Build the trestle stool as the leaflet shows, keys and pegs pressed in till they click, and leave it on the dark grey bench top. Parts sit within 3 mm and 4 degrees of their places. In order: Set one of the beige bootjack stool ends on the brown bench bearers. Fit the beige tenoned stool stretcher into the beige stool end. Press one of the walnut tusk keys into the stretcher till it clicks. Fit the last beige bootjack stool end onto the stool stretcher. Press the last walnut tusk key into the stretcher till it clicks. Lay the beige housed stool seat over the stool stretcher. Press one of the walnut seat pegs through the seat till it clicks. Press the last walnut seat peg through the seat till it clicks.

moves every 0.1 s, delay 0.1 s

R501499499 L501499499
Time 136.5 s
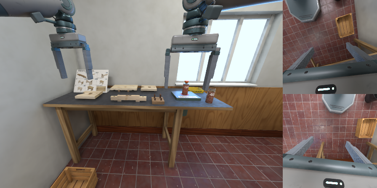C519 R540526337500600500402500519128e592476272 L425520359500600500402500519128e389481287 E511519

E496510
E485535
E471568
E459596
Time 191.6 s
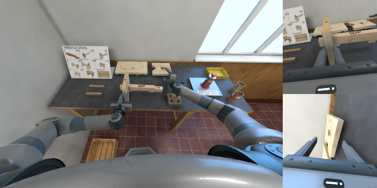C554 R556660428483527595499596473099e617619299 L468647358502534594600501497026e382626284 E496554

R499498499
hold
hold
hold
R498498499
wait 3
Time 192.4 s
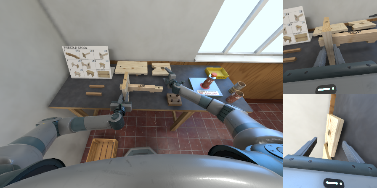C554 R555660428483527595499596473099e617619299 L468647358502534594600501497026e382626284 E496554

hold
R497500509
R495501519
R494502525
R495502526
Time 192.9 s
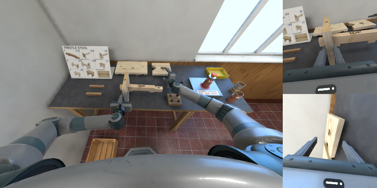C554 R555660431483527595499596473099e615619301 L468647358502534594600501497026e382626285 E496554

R495503524
R496502522
R496501517
R497501512
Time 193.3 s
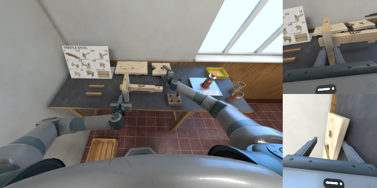C554 R553661439483527595499596473099e608619306 L468647357502534594600501497026e382626284 E496554

hold
hold
hold
R500499499499500500460
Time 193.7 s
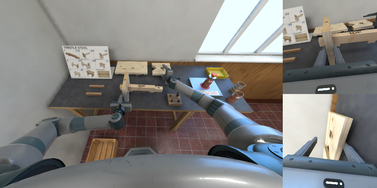C554 R552662442483527595499596473099e606619308 L468647357502534594600501497026e382626284 E496554

R500499499499500500460
R500498500500500500460
R500498499500500500460
R500498499500500500460
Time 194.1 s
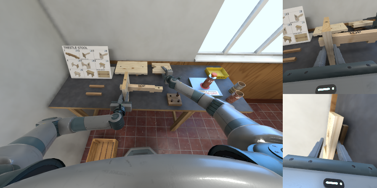C554 R552662442483528595499596472049e606619308 L468647357502534594600501497026e382626284 E496554

R500498499500500500474
R500500498
hold
hold
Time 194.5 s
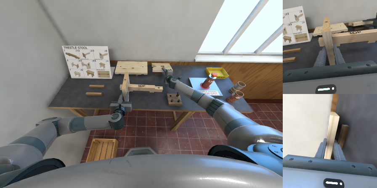C554 R552661442483527595499596473026e606619308 L468647357502534594600501497026e382626284 E496554

hold
R500491498 L499499499501500500500
R500481498499500499500 L499498500502500500500
R500470497500499497500
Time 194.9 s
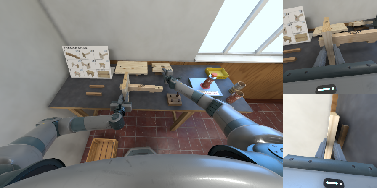C554 R552661442483527595499596473026e606619308 L468647357502534594600501497026e382626284 E496554

R501460495503498493500
R502454486505496487500
R505453475506495481500
R509457460507493475500 L499498499
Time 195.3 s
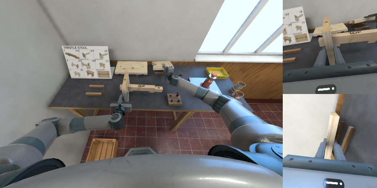C554 R553652441484528595506596472026e612611310 L467647357502533594600501497026e382626284 E496554

R512463448508493471500e544470483
R513470438508492469500
R513475434509493468500
R512481433508493468500
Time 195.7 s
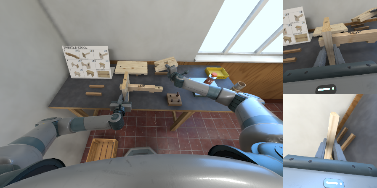C554 R556640426486527595536591480026e626601305 L467647357503533594600501497026e381626284 E496554

R510484435509493467500
R507487437508494467500 L499498499501499499500
R504489439508494467500e519489481 L498498499
R499490441508495467500e513494485 L498498499501499498500
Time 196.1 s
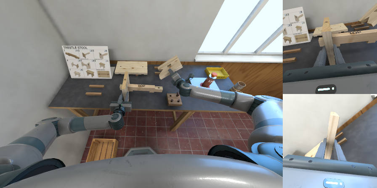C554 R560635406488525596567574490026e637595297 L467647358503533594600501497026e381626284 E496554

R495492442508495467500e508498489 L497498499501499497500
R488495442508496466500e500506494 L496498499
R483499442507497467500e493514499 L496498499501500497500
R476504440506499468500e484525503 L496497499501500496500
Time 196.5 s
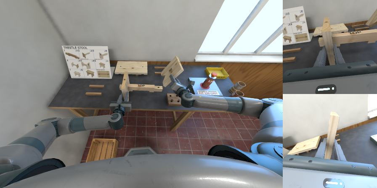C554 R560634387492522597589545498026e641593293 L467647358502533594600499498026e381626284 E496554

R471510440505500471500e476535506 L496498499501500496500
R469515442503501477500e471540505 L497498499501499496500
R472519448502501482500e470540503 L497498498501500496500
R477520457500501487500
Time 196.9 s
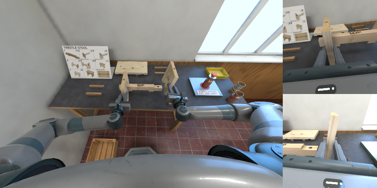C554 R552637369498519598599513499026e635603294 L466647358503533594600496498026e380625283 E496554

R483521466500501491500 L498498498
R489520478500501495500
R494519488
R498515495
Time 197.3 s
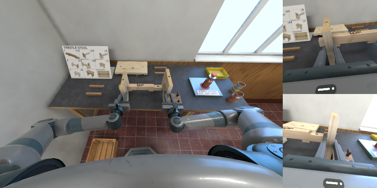C554 R547644357502520598600501498026e628612293 L465647358504533594600494498026e379625282 E496554

R499509498502500500500
R499505498
R499502498 L499498499500500498500
R499500498502500500500
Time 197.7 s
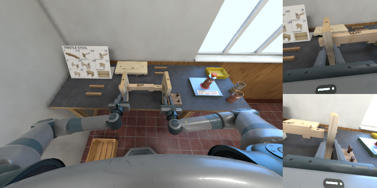C554 R546649356502520598600500498026e627615292 L465647358504533594600494498026e379625282 E496554

hold
hold
hold
R497497499504500499500
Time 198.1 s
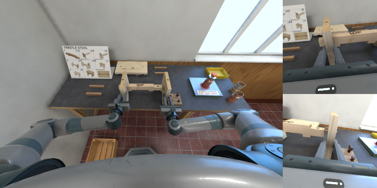C554 R546649356502520598600500498026e627615292 L465647358504533594600493498026e378625282 E496554

R494497499505501499500
R491497499
R491497499
R490497499
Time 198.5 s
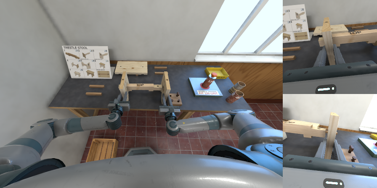C554 R544649356503517598600500497026e625617292 L465647358504533594600493498026e378625282 E496554

R490498499
R489498499
R487499499 L501498498
R485500499e486506508 L501498498501500500500
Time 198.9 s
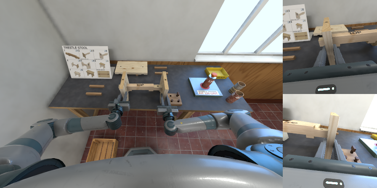C554 R541649356503517598600500497026e622619293 L465647358504533594600493498026e378625282 E496554

R482501499e484507509 L502498498
R480501499502499500500e482508509 L502498498501500501500
R479500499e480510508 L503498498501500501500
R479499499e480511507 L503499498501500502500
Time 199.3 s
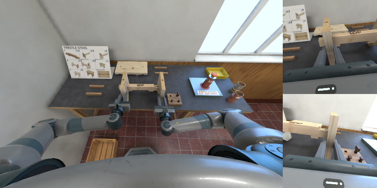C554 R536650356503517599600500497026e617622296 L466647358504533594600495498026e379625282 E496554

R478498499 L504499498501500503500
R479498500
R481498499 L503499499501501502500
R486499499
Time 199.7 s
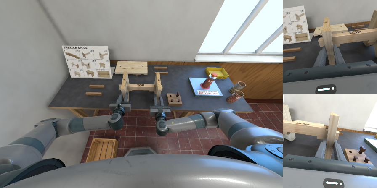C554 R529650356503517599600500497026e611625298 L467647358502533594600498498026e381626283 E496554

R491499499
R497499499
R500499499502499500500
hold
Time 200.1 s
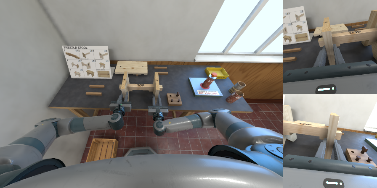C554 R527651356504517599600500496026e607627298 L467647358502533595600499498026e381626283 E496554

hold
hold
R500499499500500500524
hold
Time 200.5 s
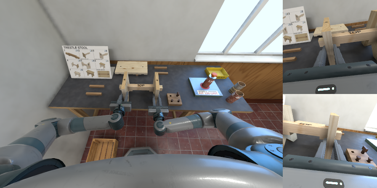C554 R527651356503516599600500497026e608626298 L467647358502532595600499498026e381626284 E496554

hold
hold
R501500497
R501498488
R500496478e501509487
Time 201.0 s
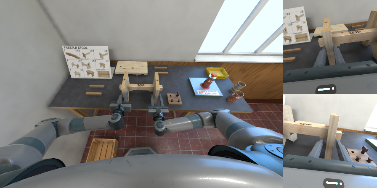C554 R527651356503516599600500497050e608626298 L467647358503532595600499498026e381626284 E496554

R499495470e501515477
R500494468e503519469
R504494472502498505500e512514465 L501499499500500500500
R511495478504497510500e523505468
